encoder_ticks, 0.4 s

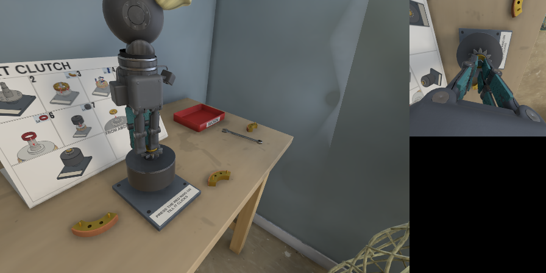R joints 132 13 8 86 -21 -48 -18, 847 -288 149, 0 -2 -100, -47 88 -2, 12. Torso joints 670. Camera 804 76 375, -20 -84 -50, -98 18 10
3547,2193,2137,3029,1808,1503,1848,12,670

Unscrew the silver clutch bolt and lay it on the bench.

3529,2295,2262,3047,1622,1457,1369,10,670
